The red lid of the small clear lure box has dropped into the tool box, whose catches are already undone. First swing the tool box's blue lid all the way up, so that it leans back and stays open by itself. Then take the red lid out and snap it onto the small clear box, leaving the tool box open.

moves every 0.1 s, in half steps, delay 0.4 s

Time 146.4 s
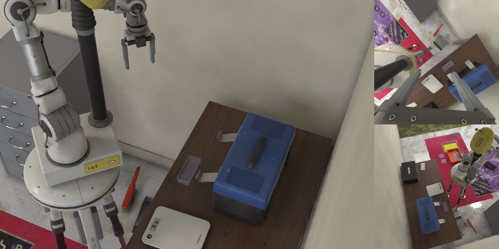C548 R461795586500600500594500535080e379722563

hold
R483498503496496499500
R457496505489490497500
R428492506483484497500
R409486507482478495500
R397478503483474494500
R391474500486470494500
R391470488489468497500
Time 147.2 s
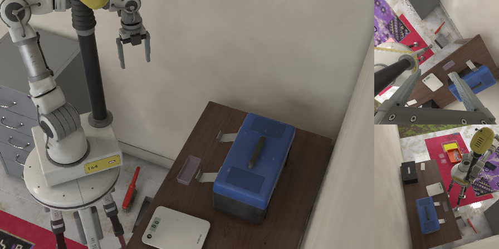C548 R457794586501600497592500538080e375723564

R396468479492466497500
R400468463493464498500
R406466449492464500500
R416466434489468500500
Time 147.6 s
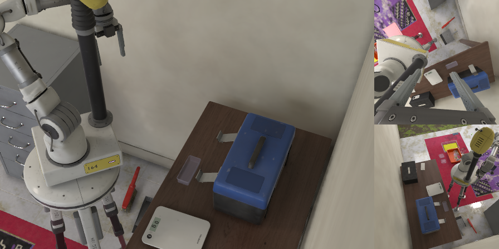C548 R434790587508599485582502557080e355730559

R426468421486470500500
R439470408487474498500
R455472399487476498500
R472476393489482497500
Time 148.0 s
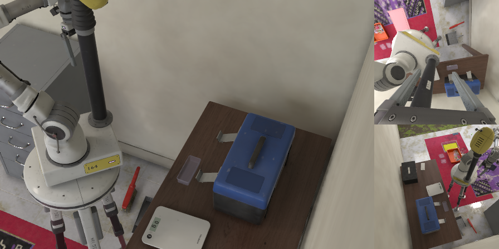C548 R413783578514597483565504576080e338738542

R490480390490486496500e486532413
R517486391494492491500e494526422
R546492397500498489500e500520436
R569496411503504486500e503510460
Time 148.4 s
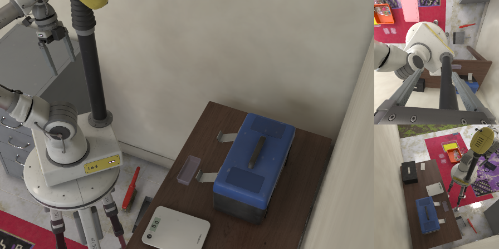C548 R402776559520595478550509586080e329746523

R588502424506510483500e506500480
R597506434506514480500e509488497
R603506439502518479500e510480510
R606506439498520477500e515470524
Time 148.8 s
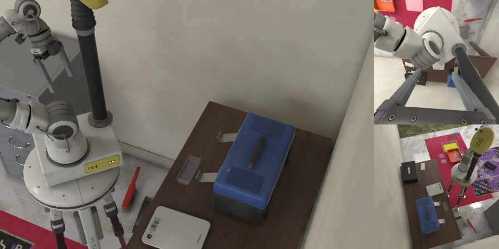C548 R406774538527594479546507589080e327752507

R607506438495522477500e521462533
R604504435488522479500e526452541
R603502434481522480500e537444550
R606498437473518481500e550436557
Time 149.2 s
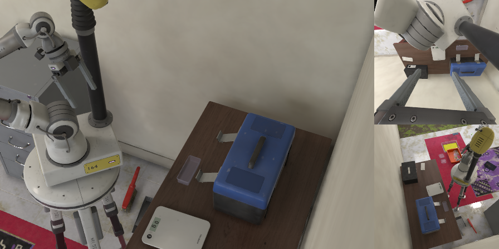C548 R426775524537590479555497583080e329750504

R606498437469514485500e567430560
R607504441463508491500e585424562
R608512451460504497500e602424557
R607522461460496502500e617428549
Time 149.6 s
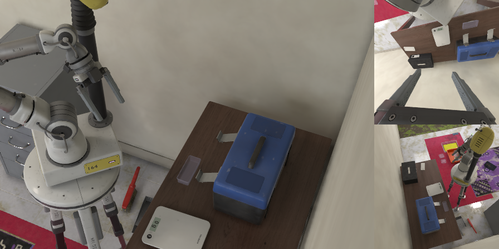C548 R447776511545582464566496575080e335740512

R602532471462492506500e625436537
R595544480464488512500
R588552490467484515500
R582558498469480516500
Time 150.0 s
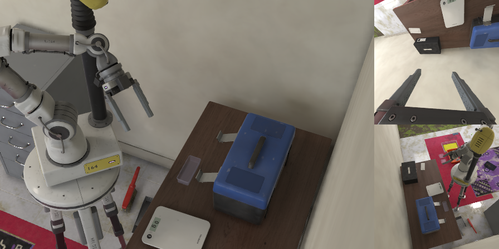C548 R469778499546568443570512571080e353725523

R575560508470478515500
R570562518471476517500
R569562528473476515500
R563562536473474512500
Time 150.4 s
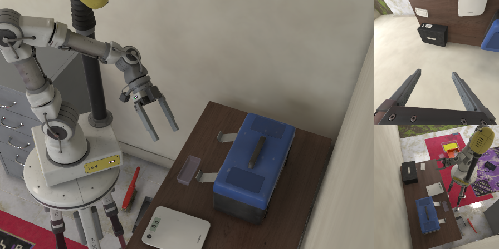C548 R488786496546557432561536571080e379713529

R561566546473474512500
R556568555474474514500
R551572562474474514500
R543576567474472514500e614546526
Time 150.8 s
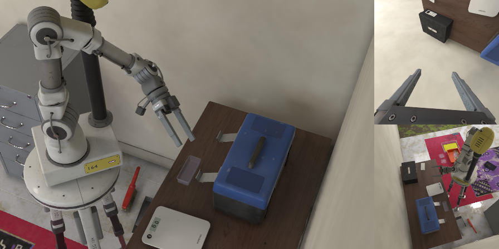C548 R502799500551548429544557570080e405711528

R537578573474472514500e607554536
R531578573476474515500e598558541
R528582575477474517500
R527582574479472515500
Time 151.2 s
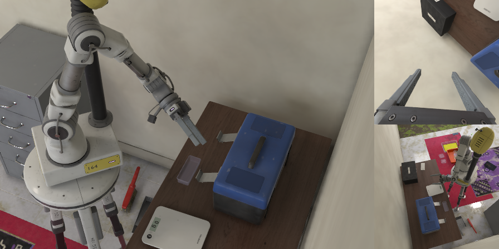C548 R514814512560540431525573564080e432716529

R526586575481472515500
R526586575483472517500
R526586575486472517500
R526588575488472517500
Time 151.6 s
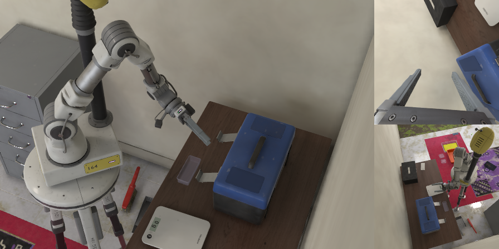C548 R520831527569536437504585552080e453729537

R527586574488474517500
R528586575487476515500
R528586575486476511500
R526582570486478508500
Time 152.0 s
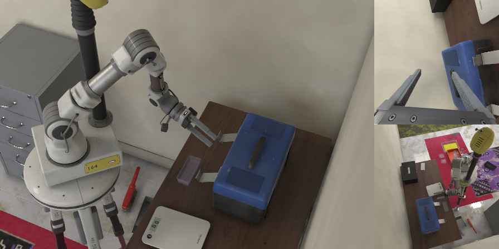C548 R526849543576537447485590541080e467744547

R523572564486480505500
R519558554489484503500
R513546543490488501500
R508530528494492500500
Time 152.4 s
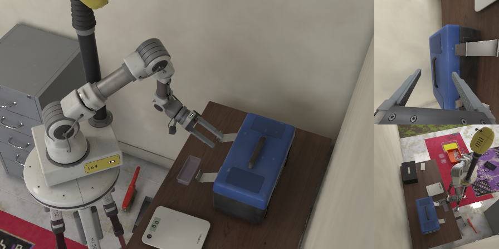C548 R532867558581540456470591528080e475759556

R503514514497496500500
hold
hold
hold
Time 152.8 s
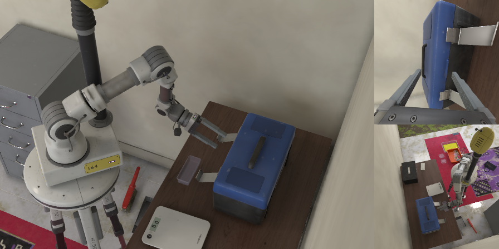C548 R536879569584538462466593516080e477773564

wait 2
R523508489
R544518479
R551524475
R546522478
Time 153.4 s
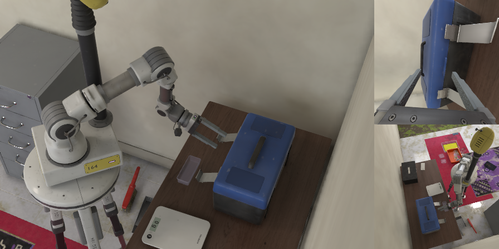C548 R536879570585538462466593515080e477775565

R534516484
R524508488
R511494495
R504480499
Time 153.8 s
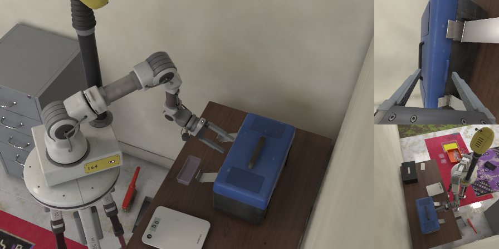C548 R544883566585538462466593515080e480778563

R501474501
R500474500
R501486501
R500508500
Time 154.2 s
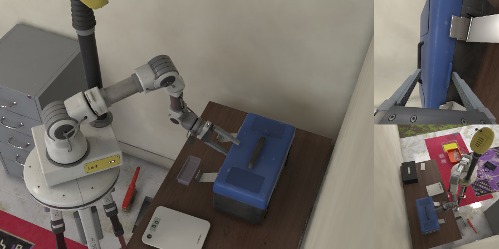C548 R548883564585538462466593515080e481780561

R501512499
hold
hold
R499500501
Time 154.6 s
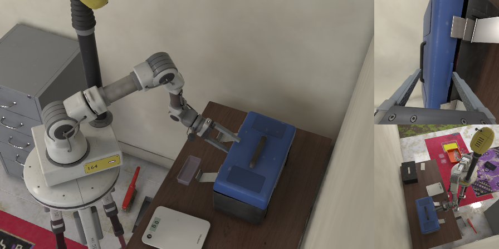C548 R548881564584538462466593516080e480777560

hold
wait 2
R504498499
R506496497
R506484497
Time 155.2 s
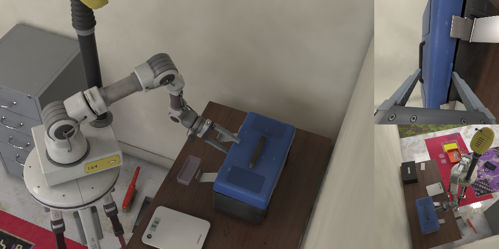C548 R548882564585538462466593515080e481778560

R506470497
R510450496
R517434492501500501500
R530418485503500506500
R546408478504500510500
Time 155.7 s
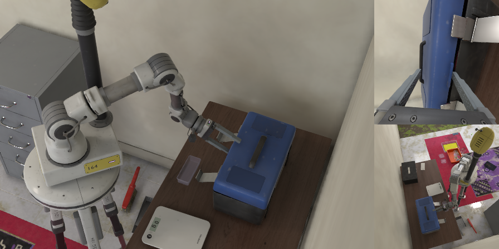C548 R549881564584538462465593515080e480777560

R563414470507500513500
R576428463508498517500
R586444456510498519500
R590458452512496519500
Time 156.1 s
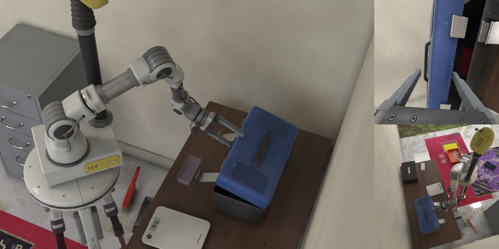C548 R552868562583541463463591517080e478766556

R596470452512494519500
R598478449512494519500
R598486452512494516500
R598492452511494514500
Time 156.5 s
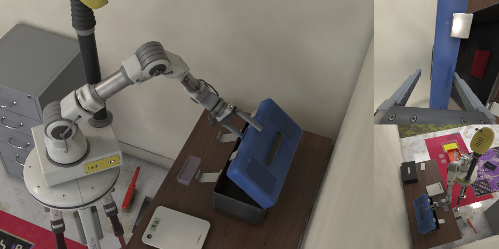C548 R566853555578552466452585521080e475753544

R596506452511494511500
R593520452511492509500
R584528458508494503500
R570530466504496499500
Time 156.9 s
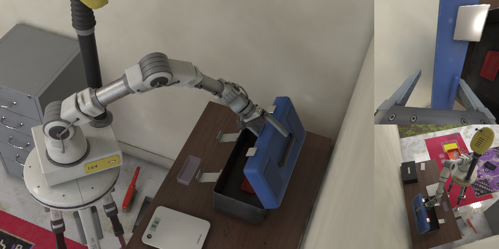C548 R586849545571566474440575527080e478756532

R551526478
R536522482
R520512492
R507504499
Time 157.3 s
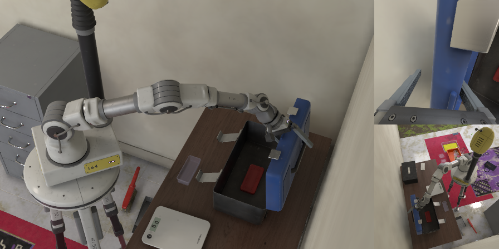C548 R603851536567572482434569530080e486774523

hold
hold
hold
R483482508
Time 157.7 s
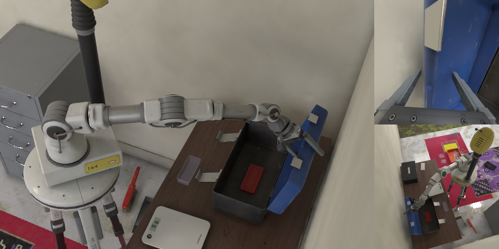C548 R613856531568572483434569530080e490787523

R466460516500498500500
R450438523
R439434526501500501500
R427436531504500510500
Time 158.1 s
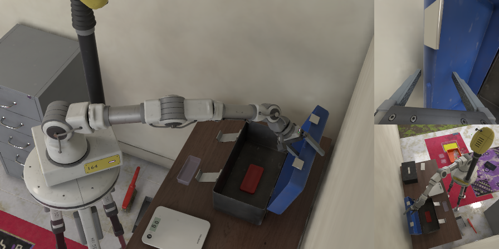C548 R613856531568571483435569530080e490787523

R419448534508500520500e464426477
R424490534514500529500e481468469
R434536533518500533500
R450578529518498533500
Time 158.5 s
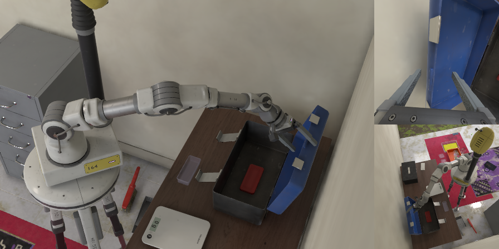C548 R604845536568571484434570529080e485768522

R460600528518498530500
R466612525518498527500
R467612524519498526500
R466612525519498526500
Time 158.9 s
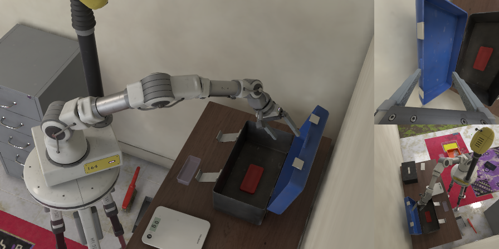C548 R588842543555583491424554535080e480759516

R464612523517498526500
R466612522517498526500
R466612522518498524500
R471610519515498521500e510606502
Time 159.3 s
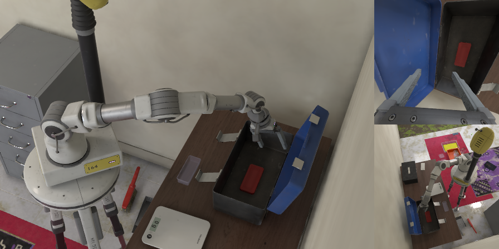C548 R580864548537593503414533539080e485772513

R476610518511498517500e505604514
R484602510508498511500
R491588506
R497568503501500501500
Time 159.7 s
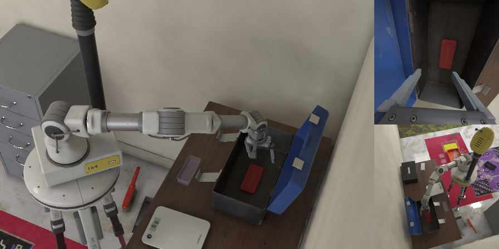C548 R573887553519597515410511541080e489791512

R499552501
R500528500
hold
hold
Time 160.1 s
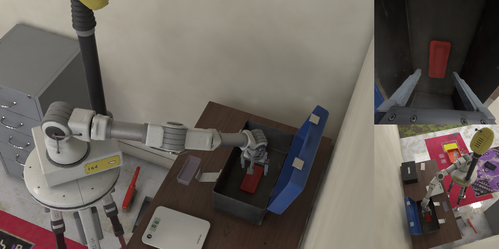C548 R569909555510597522408500540080e490811516

hold
hold
R500500500
hold
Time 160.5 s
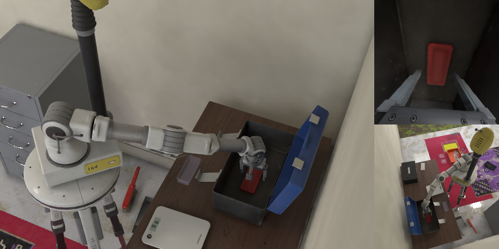C548 R569916556510597522408500540080e489817519

hold
R499518501
R497532503
R497534503500502500500
R500522500
R500512500
hold
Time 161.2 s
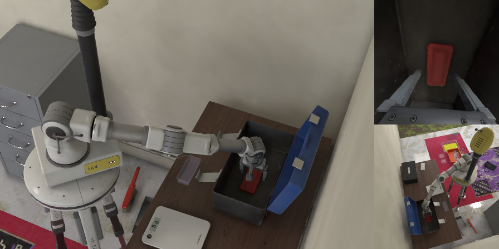C548 R569918556510597522408500540080e489818519

hold
hold
R500500500500500500460
R500500500500500500460
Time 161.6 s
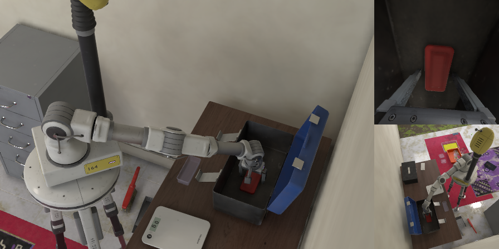C548 R569922556510597522409500541080e488822522

R500500500500500500460
R500500500500500500460
R500500500500500500490
R500500500500500500490
R500484500500500500490
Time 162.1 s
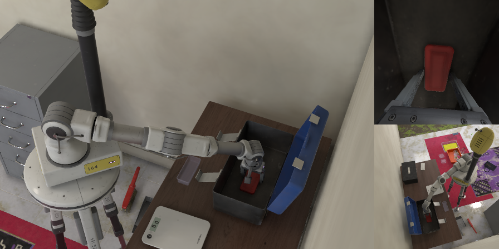C548 R569922556510597522409500541062e488822522

R500458500
R501428499
R499406499
R494394500
R487388501e496408459
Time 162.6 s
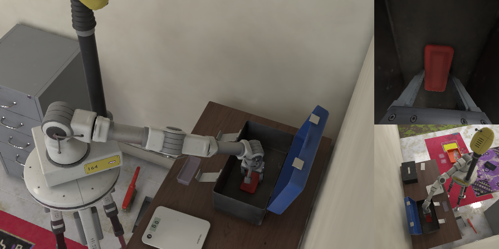C548 R569922556510597522409500541061e489821521

R467400507
R436420512
R409452516
R394478517
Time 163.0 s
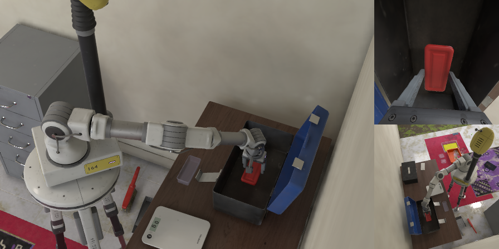C548 R569903556511597522409501541061e490804514

R387496518
R385500517
R384502518
R387504518e479442512
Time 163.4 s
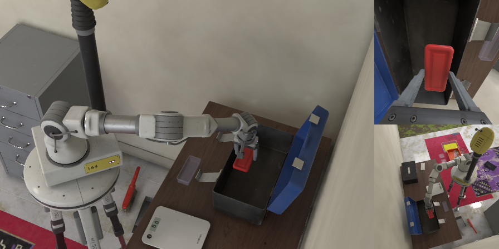C548 R557886558511597522409501541061e486783504

R389516518e484452527
R394534517e492462549
R409558516e504480576
R432582513e517506606
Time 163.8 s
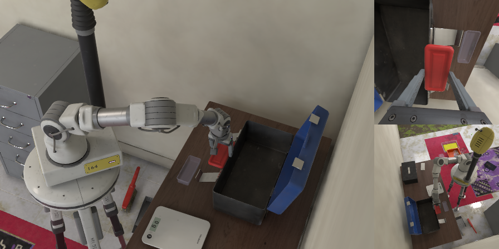C548 R533885562511597522409501541061e481767503

R456592509e521526619
R477584502e521538608
R492566500e514540581
R500548500e509534555
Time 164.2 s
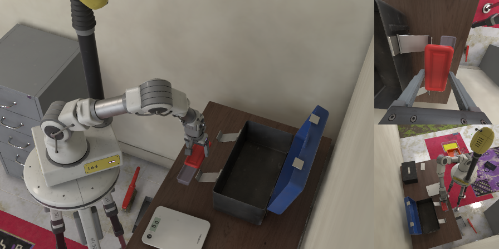C548 R512892565511597522409501541061e479759513

R503530500e505524534
R501514499e503512514
Re500502506
hold
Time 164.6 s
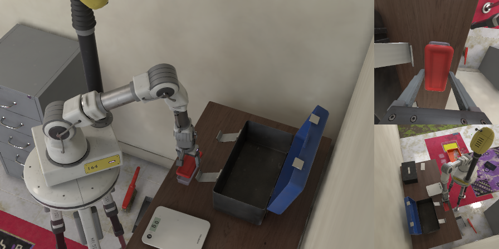C548 R505909566510597522409500541061e483766534

hold
hold
hold
hold
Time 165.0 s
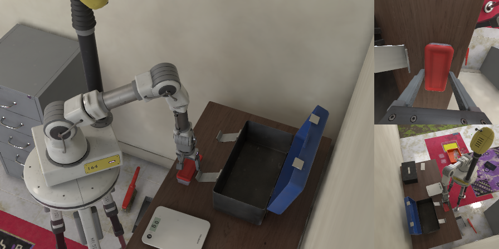C548 R506914566510597522409500541061e484769538

R499502499e500500503
R496504496e500502506
R496506496e500504508
R499506499e501506507
R500508500e501506507
R500510500e501508507
R500510500e501508507
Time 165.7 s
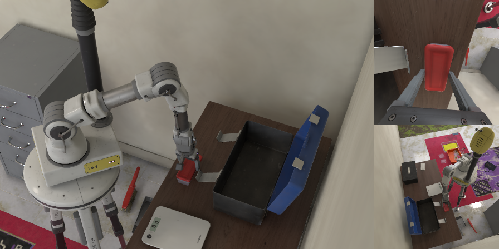C548 R505914566510597522409500541061e484769539

R500508500e501506507
Re501504504
Re500502503
Re500502500
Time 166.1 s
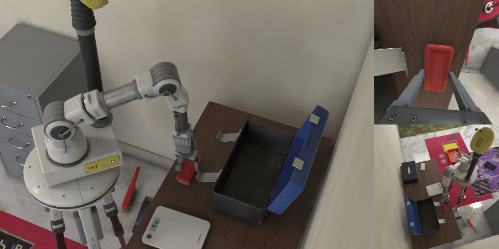C548 R505916566510597522409500541061e484770540

Re500502500
Re500500503
Re500502503
Re500500503
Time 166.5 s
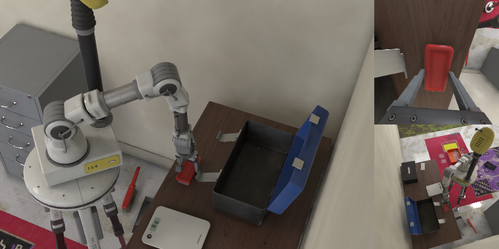C548 R505916566510597522409500541061e484771541

Re500502503
hold
hold
R500508500
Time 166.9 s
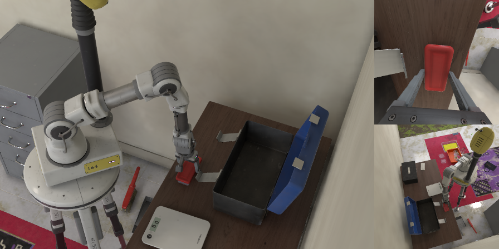C548 R505916566510597522409500541061e484771541

R500514500e503512509
R500518500e504516510
R500520500e504518510
R500510500e501510504
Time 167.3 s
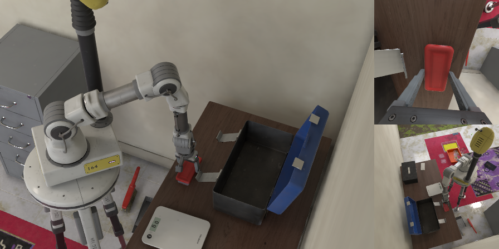C548 R505916566510597522409500541061e484771541

R500502500e500500500
R500500500e500500500
Re500500500
Re500500500
